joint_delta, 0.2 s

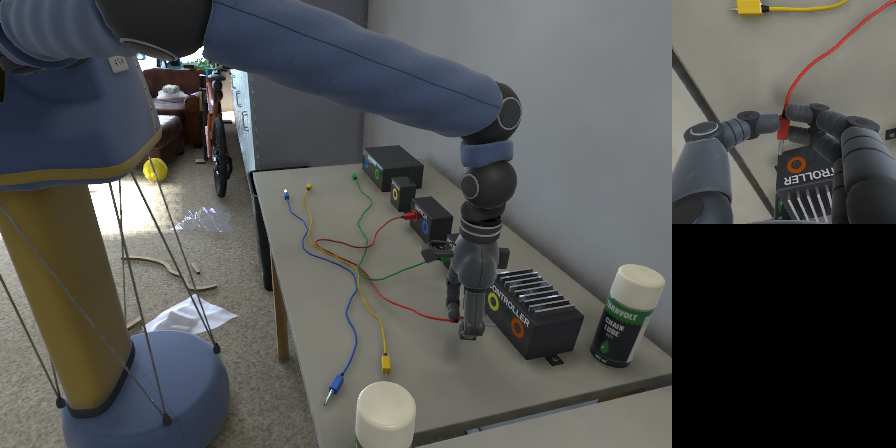R joints 105 52 -127 74 -68 15 34, 847 -602 65, 1 0 -100, 19 98 0, 5, tips 0 -15 158, 15 11 159, -15 14 159. Torso joints 731. Base. Camera 583 -1172 571, 7 88 -47, 100 -7 1

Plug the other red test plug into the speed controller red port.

R490489504478501508367495t500516490i500487493m500485492 B500500500
